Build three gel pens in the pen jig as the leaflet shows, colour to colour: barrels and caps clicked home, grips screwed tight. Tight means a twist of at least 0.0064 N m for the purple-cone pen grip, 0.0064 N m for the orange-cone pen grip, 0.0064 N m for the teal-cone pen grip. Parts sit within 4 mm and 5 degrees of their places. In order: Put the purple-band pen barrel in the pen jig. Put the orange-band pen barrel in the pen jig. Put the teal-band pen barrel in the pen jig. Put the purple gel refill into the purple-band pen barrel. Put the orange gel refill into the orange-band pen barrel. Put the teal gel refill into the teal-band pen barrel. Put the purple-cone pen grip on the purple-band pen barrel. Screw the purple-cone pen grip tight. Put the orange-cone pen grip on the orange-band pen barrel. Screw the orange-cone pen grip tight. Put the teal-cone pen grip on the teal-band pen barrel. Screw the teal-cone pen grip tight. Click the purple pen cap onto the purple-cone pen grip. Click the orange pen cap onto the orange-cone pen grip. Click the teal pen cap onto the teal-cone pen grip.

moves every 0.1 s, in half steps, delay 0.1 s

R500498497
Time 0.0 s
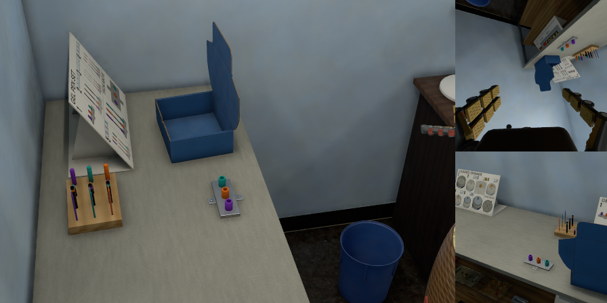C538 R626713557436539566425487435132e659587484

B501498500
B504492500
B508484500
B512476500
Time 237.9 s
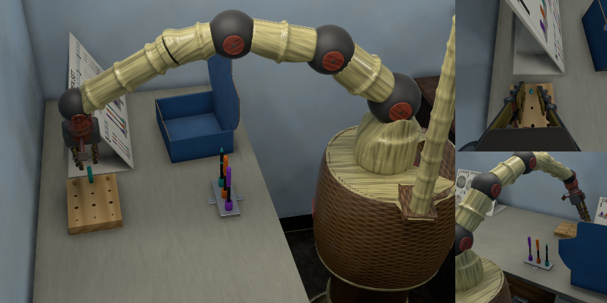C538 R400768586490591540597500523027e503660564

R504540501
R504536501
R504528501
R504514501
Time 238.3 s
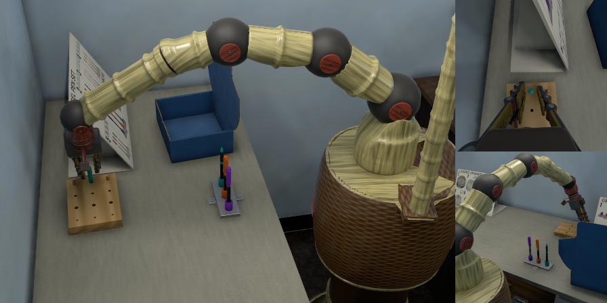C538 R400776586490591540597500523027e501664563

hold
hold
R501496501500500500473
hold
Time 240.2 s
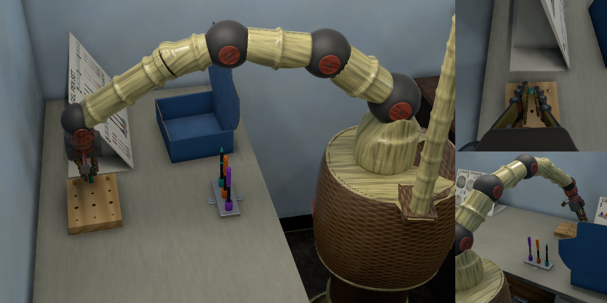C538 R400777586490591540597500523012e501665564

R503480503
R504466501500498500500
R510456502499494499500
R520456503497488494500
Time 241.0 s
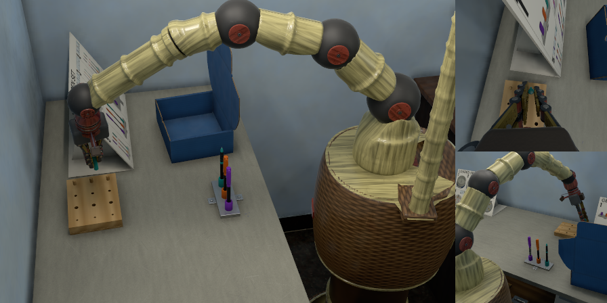C538 R407761587489593535589494545012e511645567

R566418505487440490500
R566420505489438494500
R566426505492436497500
R566428505496436499500
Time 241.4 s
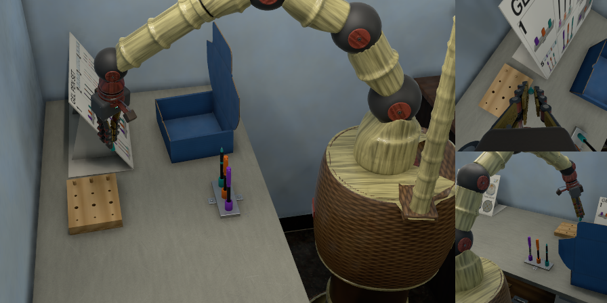C538 R421745588481596521561494579012e529626572

R566430505499436499500
R566432505503438500500
R568438504506438500500
R569442503509438497500
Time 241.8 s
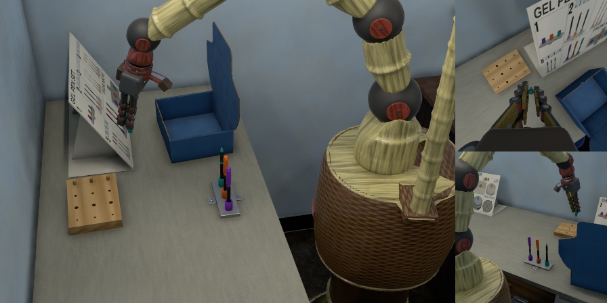C538 R434731589473596511519494598012e547612574

R569448503510438496500
R566456503513438493500
R566464503513438490500
R568470501513438487500
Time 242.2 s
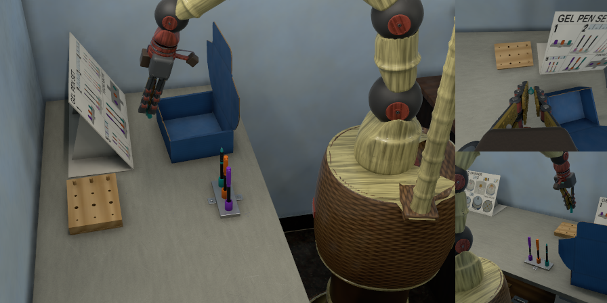C538 R449721590471596507475486596012e562605574

R569480500512438483500
R568486498510440482500
R567494497506440480500
R567502497500440480500
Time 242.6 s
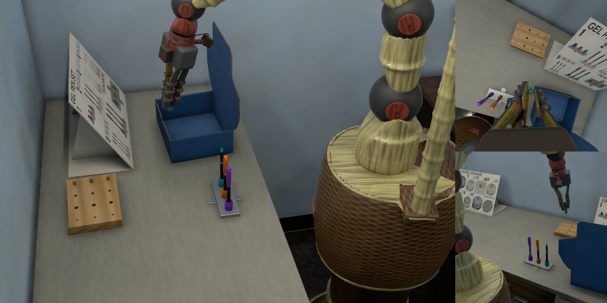C538 R462718589479598504435483574012e570602574

R565512495498438480500
R567520494495438483500
R568528493492438486500
R568534493489438488500
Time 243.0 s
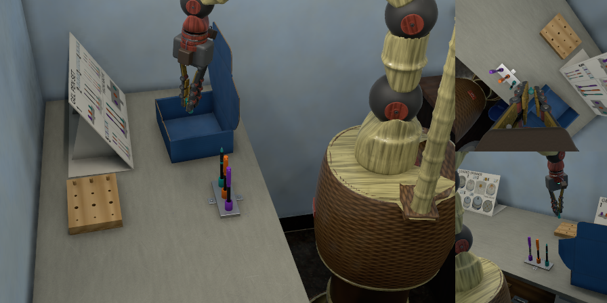C538 R476721588491600495408494539012e572602575

R567546491486438491500
R567554491486440494500
R558564491487448498500
R547566494490458501500
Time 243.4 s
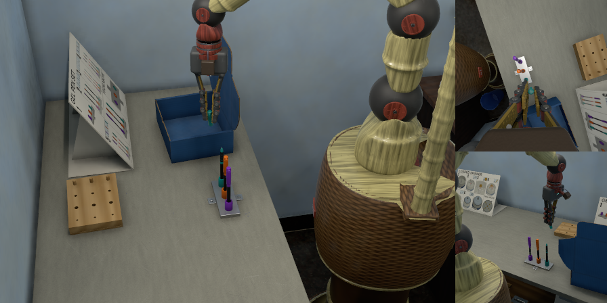C538 R489732587501599485400501496012e571603577

R528554495494474503500
R513538499
R504518501
hold
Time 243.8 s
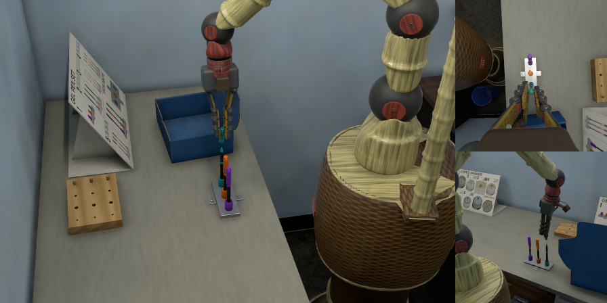C538 R494743586503598481402499481012e567606579

hold
hold
hold
hold
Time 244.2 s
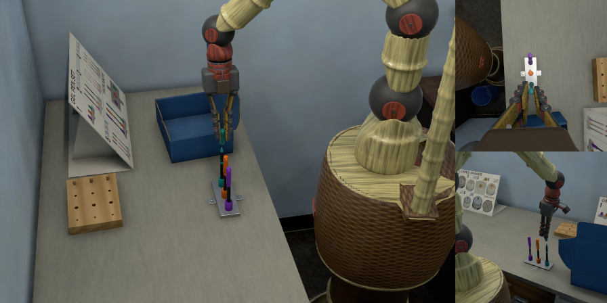C538 R494743586503598482402499481012e568606579

R500498500
hold
hold
R501496499
hold
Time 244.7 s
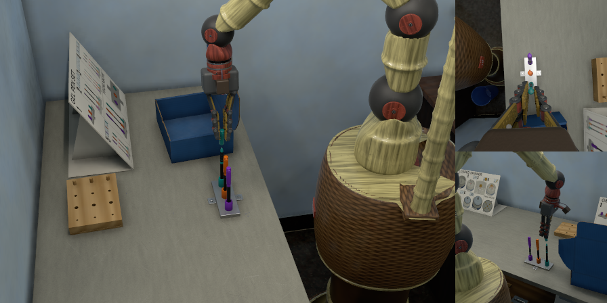C538 R494743586503598482402499481012e567606579

hold
R501500501
R503504500501500501500
R503508500503500500500
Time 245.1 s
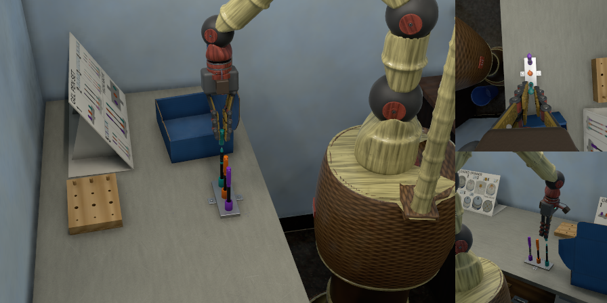C538 R494744586503598482402499481012e567606579

R504508499504500501500
R504510499
R504510499503500500500
R503510500
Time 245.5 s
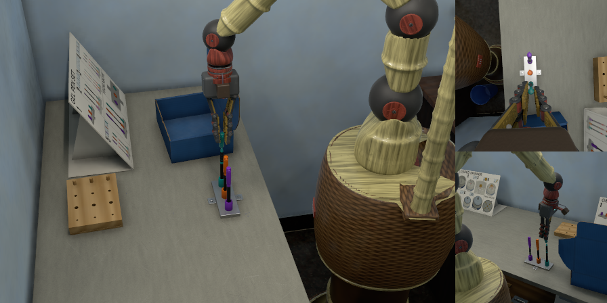C538 R494746586502599484402499481012e566606578

R501508499
R503508497
R504508499
R504510499
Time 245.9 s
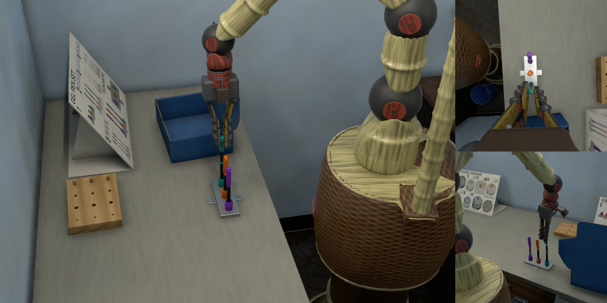C538 R494749585503599485402500481012e565607578

R503510500
R501510499497500500500
R501508501493500498500
R503504503490500498500
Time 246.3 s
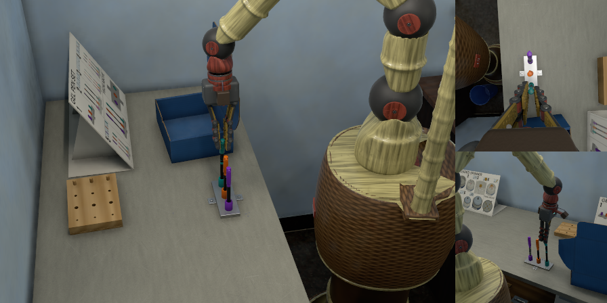C538 R494751585503598483402500481012e563608579

R503502503492500500500
hold
hold
hold
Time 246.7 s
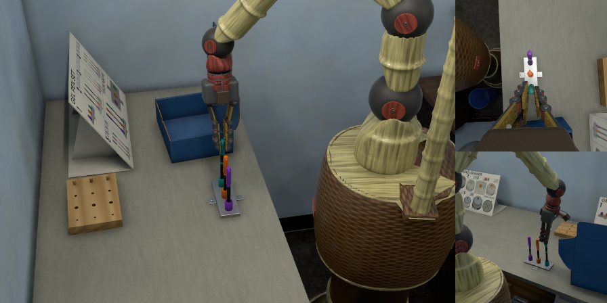C538 R494752586503598479402499481012e562609580

hold
R501502504486500497500
R500508508475500494500
R500518514470500495500
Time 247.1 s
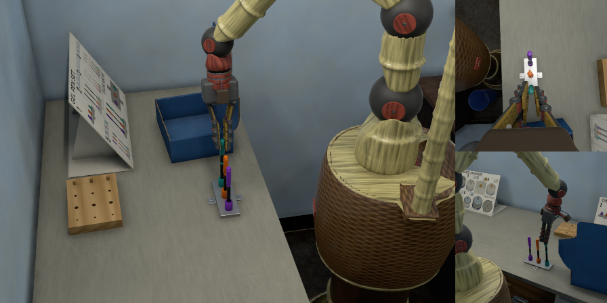C538 R494752587505596472402500481012e559611584

R500522514473500498500
R500522511477500500500
R503518509484500498500
R503512503494500500500
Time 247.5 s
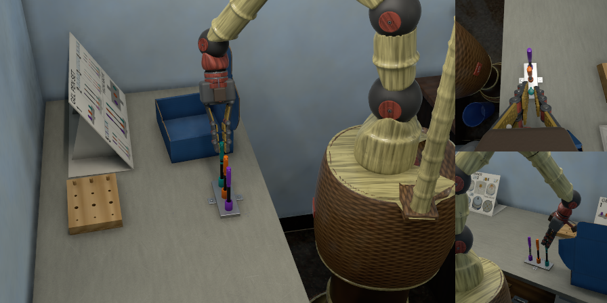C538 R493757589508590456402499480012e551616592

R503506497506500500500
R504506493513500502500
R503506492513500502500
R504504493511500503500
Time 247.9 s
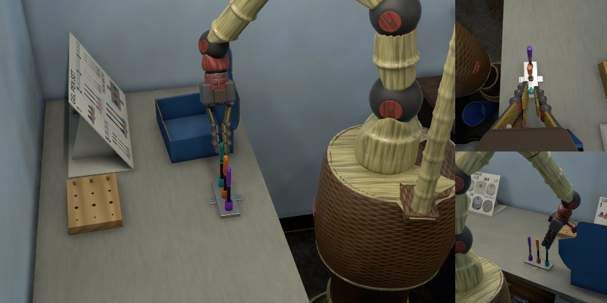C538 R493757589507592461402499480012e552615590

R503504494510500502500
R503502497503500500500
R503500503496500499500
R503500506492500500500
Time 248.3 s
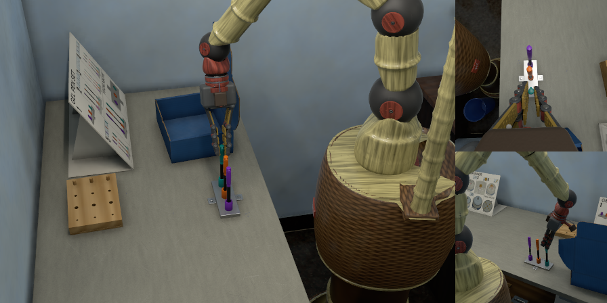C538 R493758588506593463402499481012e553615589

R501498504492500500500
Re479502512
hold
hold
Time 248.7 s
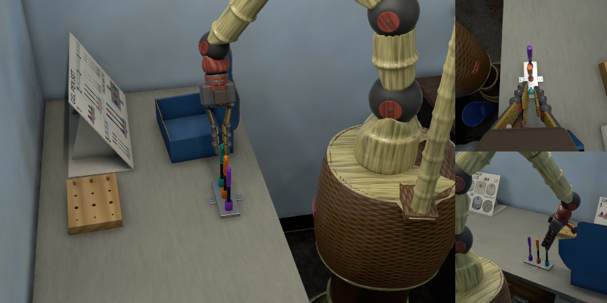C538 R493758589507591459402499481012e551616591

hold
R503506500500500500500
R503514500
R503522500
R503528497
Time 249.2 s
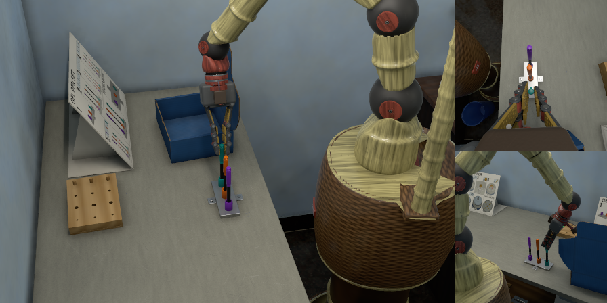C538 R493758589507591459402498481012e550616591

R504528496
hold
hold
R504512496
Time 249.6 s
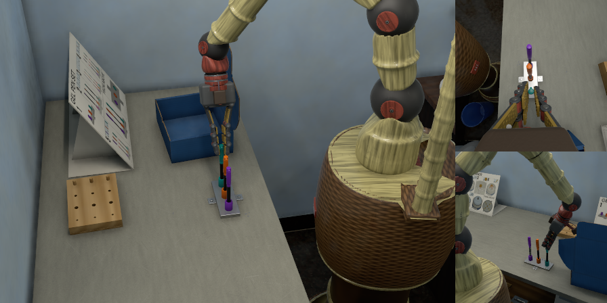C538 R493759589507591458402498481012e550617592

R506500494
R506496494
R506494497
hold
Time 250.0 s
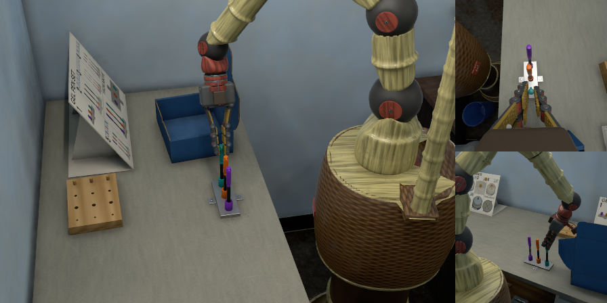C538 R493759589507591459402499481012e551616591

hold
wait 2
R501496499500500500515
R501498499
hold
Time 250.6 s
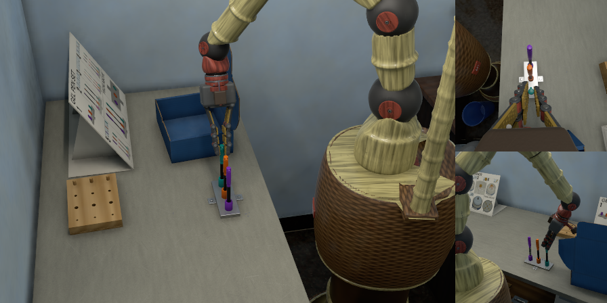C538 R493759589507591460402499481012e551616591

R503500500
hold
hold
hold
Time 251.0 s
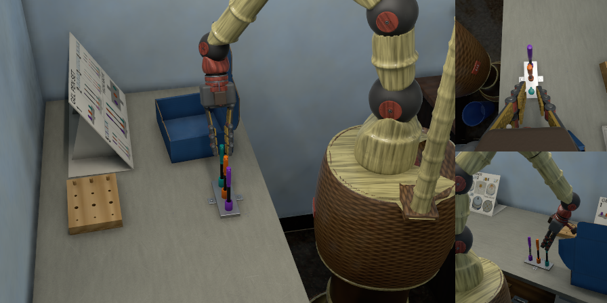C538 R493759589507591460402499481027e551616591

R501496499
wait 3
R503480500
R503458500
R504432501
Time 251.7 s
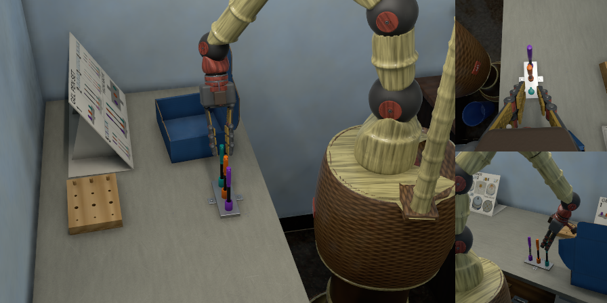C538 R493757589507591459402499481027e553614590

R510420499
R527420493
R547428488
R564440486
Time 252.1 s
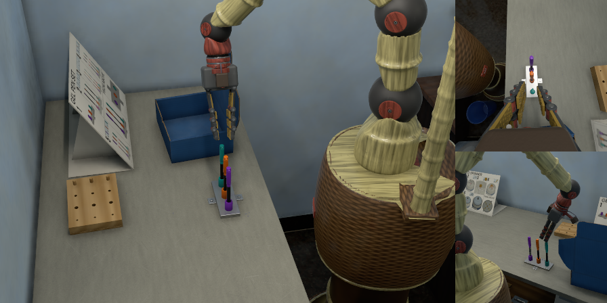C538 R497741588506591460402498481027e566607585

R568448484
R555462488
R537472492
R517486497
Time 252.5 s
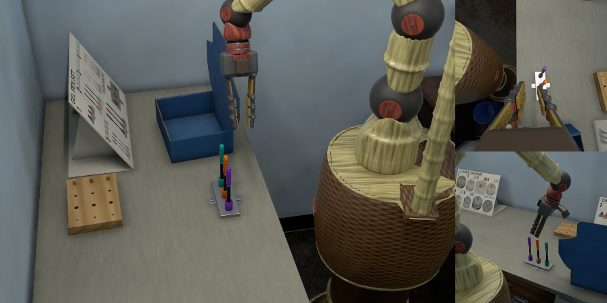C538 R509732586506591460402498481027e579602580

hold
hold
hold
R504496499
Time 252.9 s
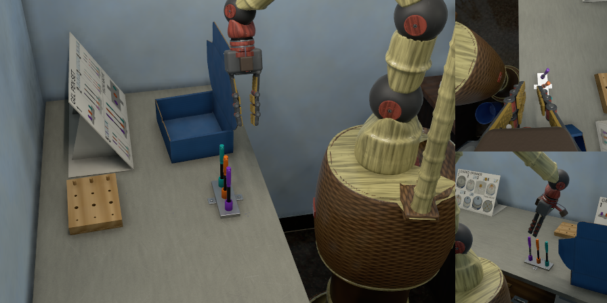C538 R510731586507591460402499481027e579602580

hold
R504498499
R504498499
hold
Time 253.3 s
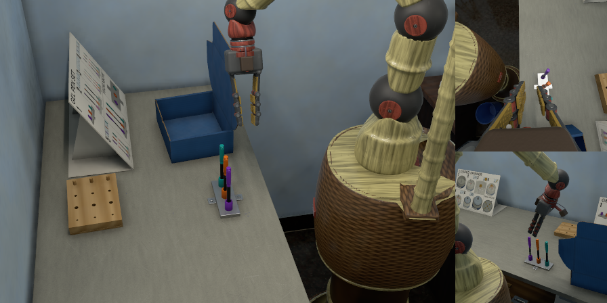C538 R511731586507591460402499481027e579602580

hold
hold
hold
hold
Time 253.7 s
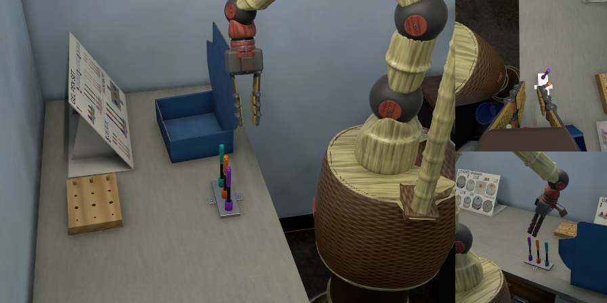C538 R511731585507591460402499481027e579602580

hold
hold
hold
hold
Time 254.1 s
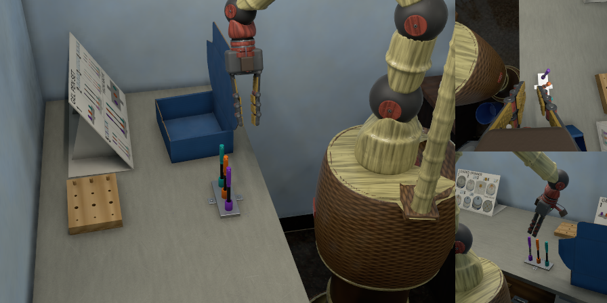C538 R511731585507591460402499481027e579602580

done
